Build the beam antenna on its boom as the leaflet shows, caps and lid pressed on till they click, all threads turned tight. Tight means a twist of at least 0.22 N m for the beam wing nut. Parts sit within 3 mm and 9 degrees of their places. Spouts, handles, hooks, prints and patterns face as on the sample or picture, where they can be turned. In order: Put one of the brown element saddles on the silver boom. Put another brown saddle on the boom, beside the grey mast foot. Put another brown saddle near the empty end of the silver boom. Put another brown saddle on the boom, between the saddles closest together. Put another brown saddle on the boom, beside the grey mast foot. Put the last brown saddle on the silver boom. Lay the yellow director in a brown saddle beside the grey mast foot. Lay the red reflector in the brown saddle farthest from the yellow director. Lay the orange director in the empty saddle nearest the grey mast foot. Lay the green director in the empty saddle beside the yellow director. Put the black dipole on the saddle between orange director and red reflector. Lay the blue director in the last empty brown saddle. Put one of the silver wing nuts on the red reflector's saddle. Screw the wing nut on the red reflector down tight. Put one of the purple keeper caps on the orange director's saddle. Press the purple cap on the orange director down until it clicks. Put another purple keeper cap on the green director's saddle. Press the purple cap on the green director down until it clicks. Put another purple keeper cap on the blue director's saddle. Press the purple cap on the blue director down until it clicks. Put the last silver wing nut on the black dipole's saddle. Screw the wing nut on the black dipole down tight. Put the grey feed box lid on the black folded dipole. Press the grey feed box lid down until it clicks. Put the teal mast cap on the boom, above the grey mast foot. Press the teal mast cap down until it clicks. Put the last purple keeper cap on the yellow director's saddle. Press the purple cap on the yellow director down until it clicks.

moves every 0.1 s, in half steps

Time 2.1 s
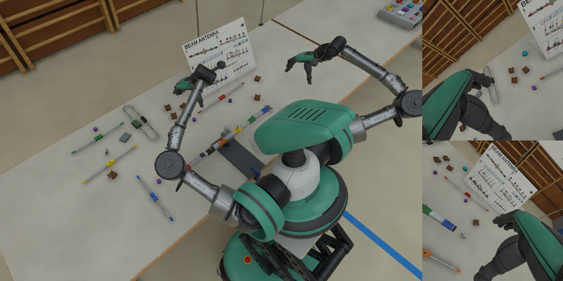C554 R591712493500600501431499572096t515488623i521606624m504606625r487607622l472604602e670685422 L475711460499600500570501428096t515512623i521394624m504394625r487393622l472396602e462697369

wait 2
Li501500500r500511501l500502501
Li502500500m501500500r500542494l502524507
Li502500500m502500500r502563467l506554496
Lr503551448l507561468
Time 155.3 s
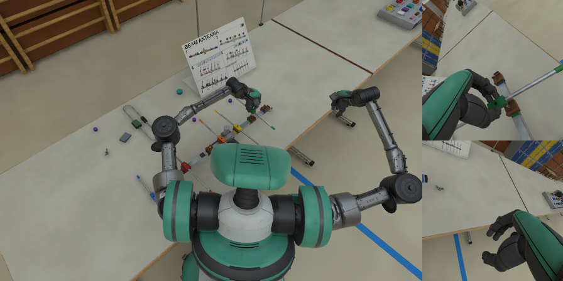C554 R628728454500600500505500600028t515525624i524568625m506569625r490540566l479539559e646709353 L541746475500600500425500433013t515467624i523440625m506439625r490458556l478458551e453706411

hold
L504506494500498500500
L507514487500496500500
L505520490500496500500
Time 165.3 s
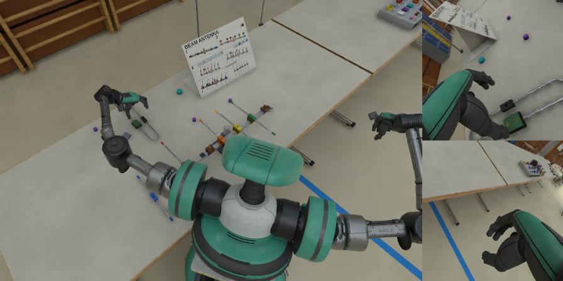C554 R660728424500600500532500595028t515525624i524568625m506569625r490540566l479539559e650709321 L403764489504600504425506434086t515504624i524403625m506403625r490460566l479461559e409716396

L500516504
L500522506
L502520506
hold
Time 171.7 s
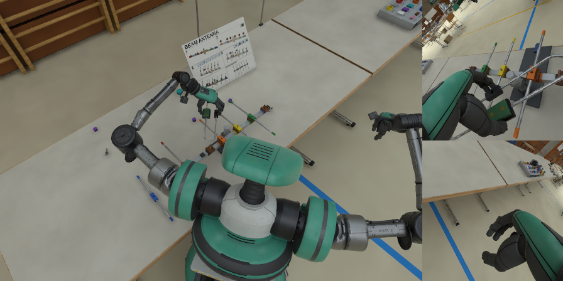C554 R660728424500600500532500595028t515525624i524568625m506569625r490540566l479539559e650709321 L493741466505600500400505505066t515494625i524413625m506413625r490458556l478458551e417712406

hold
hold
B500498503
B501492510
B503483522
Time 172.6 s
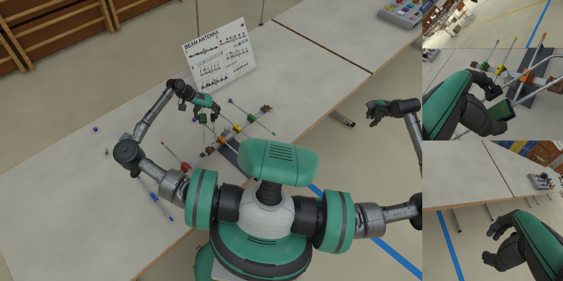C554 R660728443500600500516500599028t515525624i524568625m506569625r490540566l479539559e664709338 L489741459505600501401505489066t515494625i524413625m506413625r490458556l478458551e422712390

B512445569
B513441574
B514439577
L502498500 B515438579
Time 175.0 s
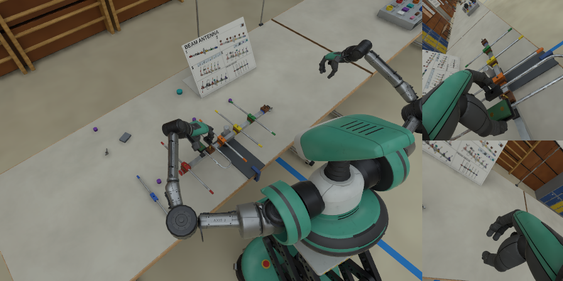C554 R631728514500600500455500589028t515525624i524568625m506569625r490540566l479539559e697709434 L486743425503600504426505433066t515494625i524413625m506413625r490458556l478458551e472713328

L510522497
L504514498
hold
L502498500500502500500
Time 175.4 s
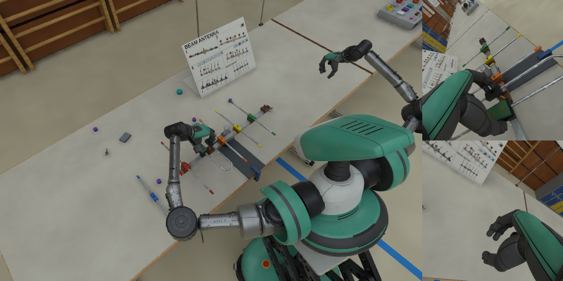C554 R631728514500600500455500589028t515525624i524568625m506569625r490540566l479539559e697709434 L487746425504600504426505433066t515494625i524413625m506413625r490458556l478458551e472713327

L500498500
hold
L500500500
L504506502
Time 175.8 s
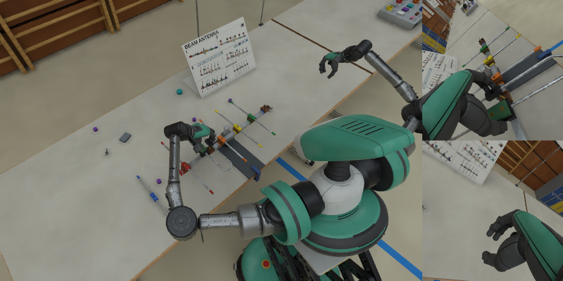C554 R631728514500600500455500589028t515525624i524568625m506569625r490540566l479539559e697709434 L487746425504600504426505433066t515494625i524413625m506413625r490458556l478458551e472713327

L506512504
L504518502
L502522500
L500522500
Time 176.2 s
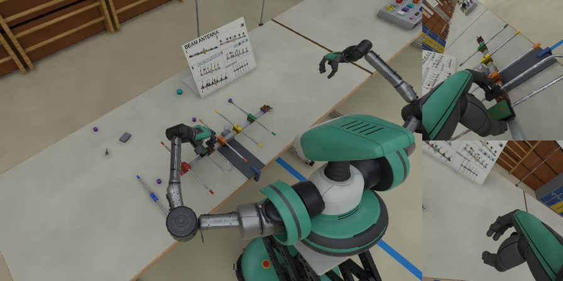C554 R631728514500600500455500589028t515525624i524568625m506569625r490540566l479539559e697709434 L487751425504600504426505433066t515494625i524413625m506413625r490458556l478458551e472714327

L500516500i500515499m499516497r500499500
L500508500
hold
hold
hold
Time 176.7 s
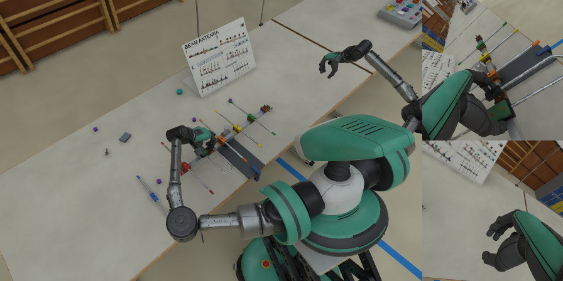C554 R631728514500600500455500589028t515525624i524568625m506569625r490540566l479539559e697709434 L487753425504600504426505433066t515494625i525413625m506413625r490457556l478458551e472715327

L500504500
L500508500
L502512500
L502510500
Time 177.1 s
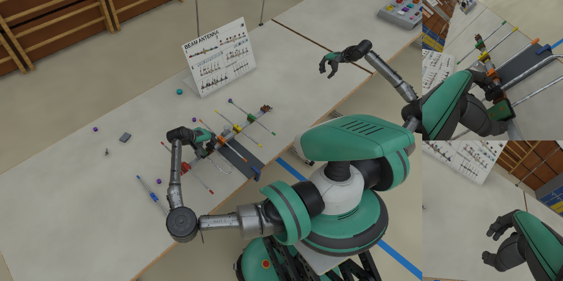C554 R631728514500600500455500589028t515525624i524568625m506569625r490540566l479539559e697709434 L487755425504600504426505433066t515494625i525413625m506413625r490457556l478458551e472715327

L496506496
L494504494
L500502500
L506502506
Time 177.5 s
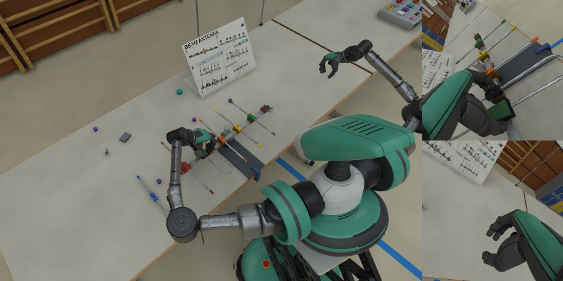C554 R631728514500600500455500589028t515525624i524568625m506569625r490540566l479539559e697709434 L487756425504600504426505433066t515494625i525413625m506413625r490457556l478458551e472716326

L504502504
L500502498t501476498i499511500m499512499
Lt500492500i500504500m500504500
L500498498t500501500i500499500m500499500
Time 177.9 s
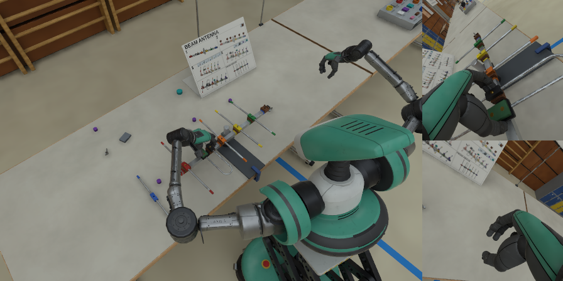C554 R631728514500600500455500589028t515525624i524568625m506569625r490540566l479539559e697709434 L487756425504600504426505433068t515495624i525413625m506412625r490457556l478458551e472716327

Lt500501500i500499500m500499500
Lt500501500i500498500m500498500
Lt500501500i500497500m500498500
Lt500505500i500494500m500495500r500501501l500501501
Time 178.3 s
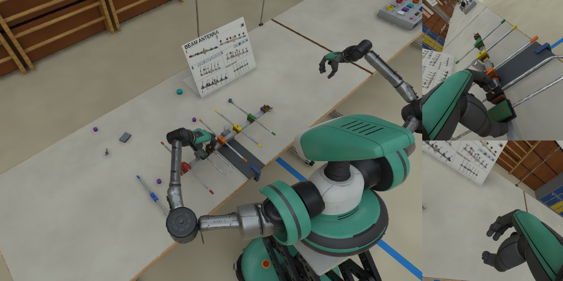C554 R631728514500600500455500589028t515525624i524568625m506569625r490540566l479539559e697709434 L487756425504600504426505433073t515497624i525410625m506410625r490457556l478458551e472716327

Lr500500503l500500503
Lt500503500i499497500r500502506l500501503
Lr500501503l501502506
Lr500503504
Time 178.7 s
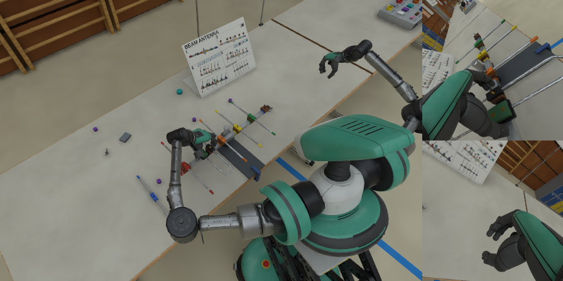C554 R631728514500600500455500589028t515525624i524568625m506569625r490540566l479539559e697709434 L487756425504600504426505433081t515501624i524405625m506406625r490459561l479460556e472716327

Lr500502503l500500503
Lr500501503l500500502
Lr500500502
hold
L500498500r500499502
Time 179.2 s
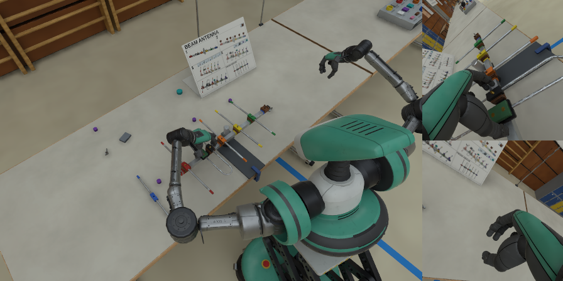C554 R631728514500600500455500589028t515525624i524568625m506569625r490540566l479539559e697709434 L487756425504600504426505433081t515501624i524405625m506406625r490460565l478461559e472716327

L500486500
L496472496
L481458483
L460454469t500497500i500503500m500503500
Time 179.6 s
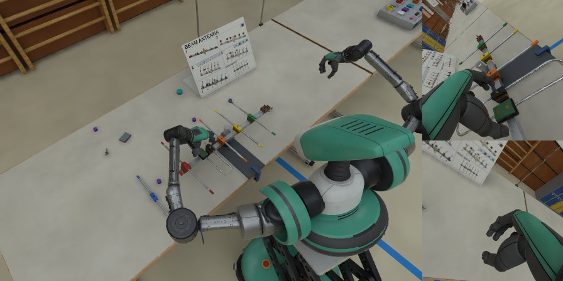C554 R631728514500600500455500589028t515525624i524568625m506569625r490540566l479539559e697709434 L484749423503600504426505433081t515501624i524405625m506406625r490460566l478461559e472715326

L438468453t500492500i500509500m500508500
L421486440498502502500t500488500i500512500m500512500
L415496434t500489500i500512500m500512500
L413496434t500489500i500512500m500512500
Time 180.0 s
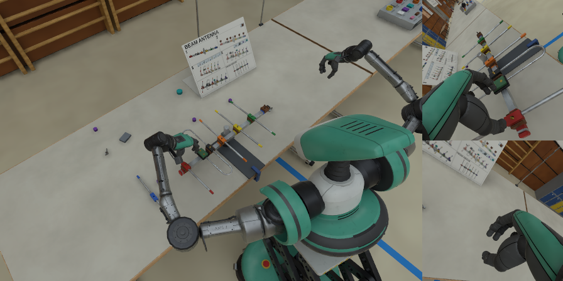C554 R631728514500600500455500589028t515525624i524568625m506569625r490540566l479539559e697709434 L468746410503600503425504434055t515489624i524419625m506419625r490460566l478461559e473714319

L413496434498500502500t500490500i500512500m500512500
L415494436t500490500i500505500m500505500
L415496436498502502500t500492500i500505500m500505500
L413496434496502502500t500495499i500504499m500504499r500500499
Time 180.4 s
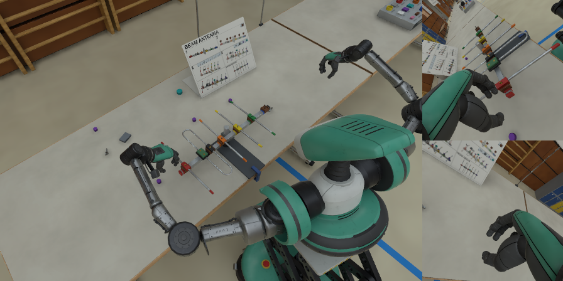C554 R631728514500600500455500589028t515525624i524568625m506569625r490540566l479539559e697709434 L449746396502600503425503434035t515478625i524428625m506428625r490460566l478461559e474714315

L413500434t500501500i500502500m500502500r500501500
L419508440t500496500i500502500m500502500r500500499e495492510
L436538453498502504500t501488497i499505499m500505498r500500498l500500498
L458566469t500498500i500501500m500501500r499500500l501500500
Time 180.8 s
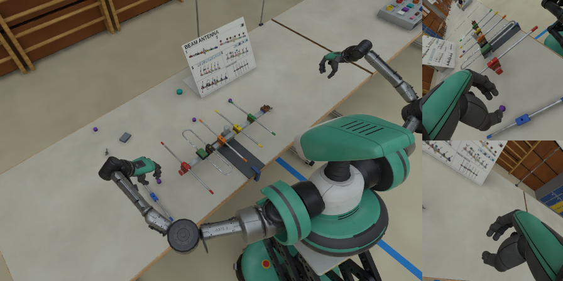C554 R631728514500600500455500589028t515525624i524568625m506569625r490540566l479539559e697709434 L434751385501600502424502435023t515471623i523433625m506433624r490460565l478461558e474714317

L479588484t500503501i500498501m500498501r500500501
L492588495496500502500
L500568500i500498500l500500501
L502540502
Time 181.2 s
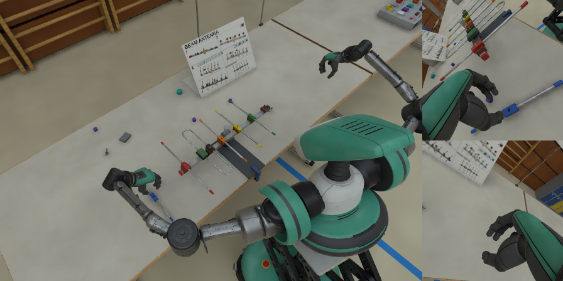C554 R631728514500600500455500589028t515525624i524568625m506569625r490540566l479539559e697709434 L432767383500600500424500435031t515476625i523430625m506430626r490460566l479461559e474716317

L500518500
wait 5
L502498500
hold
hold
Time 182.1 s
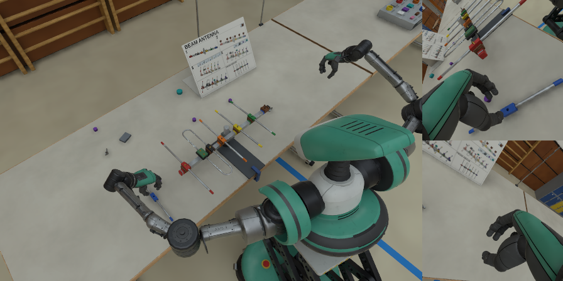C554 R631728514500600500455500589028t515525624i524568625m506569625r490540566l479539559e697709434 L432768383500600500424500435032t515476625i523429625m506430626r490460566l479461560e474717317

L500498500
hold
L500500500
L500508500
L498520500
L496536500
